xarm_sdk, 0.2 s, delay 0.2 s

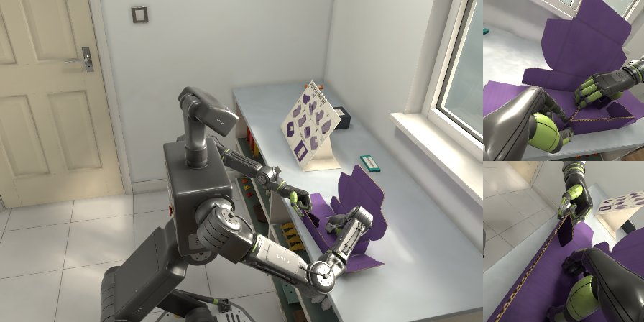R 518 -30 777, 6 1 -100, -5 100 0, 72, tips 15 4 124, 21 91 125, 4 91 125, -13 92 122, -27 92 108. L 446 101 804, 3 -88 -48, -100 -4 1, 3, tips 16 -33 123, 16 -58 124, 7 -45 63, -9 -42 56, -22 -42 51. Base. Camera -123 -1035 1905, 22 80 -56, 97 -25 1
right.set_servo_cartesian([517.5, -29.6, 777.0, 179.9, 3.6, -176.9])
right.set_gripper_position(636)
right.move_thumb(15.0, 4.2, 124.4)
right.move_index(21.0, 91.1, 125.0)
right.move_middle(4.0, 91.0, 125.1)
right.move_ring(-12.5, 92.4, 121.6)
right.move_little(-27.5, 92.2, 108.1)
left.set_servo_cartesian([445.7, 100.7, 804.1, 178.3, -61.4, -86.1])
left.set_gripper_position(25)
left.move_thumb(16.2, -33.3, 123.3)
left.move_index(16.1, -57.7, 123.9)
left.move_middle(6.7, -44.5, 63.1)
left.move_ring(-9.4, -42.1, 56.4)
left.move_little(-21.9, -41.5, 50.8)
base.move(0.0, 0.0, 0.0)

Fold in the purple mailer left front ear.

right.set_servo_cartesian([516.8, -32.0, 769.1, 180.4, 3.3, -177.0])
right.set_gripper_position(639)
right.move_thumb(15.0, 3.7, 124.5)
right.move_index(21.1, 90.4, 125.3)
right.move_middle(4.0, 90.9, 125.2)
right.move_ring(-12.6, 92.5, 121.6)
right.move_little(-27.7, 94.3, 107.0)
left.set_servo_cartesian([443.8, 120.3, 803.1, 181.1, -61.4, -89.6])
left.set_gripper_position(100)
left.move_thumb(16.2, -25.7, 123.4)
left.move_index(16.1, -67.5, 124.7)
left.move_middle(6.7, -43.5, 67.1)
left.move_ring(-10.2, -42.1, 59.3)
left.move_little(-20.8, -39.5, 52.8)
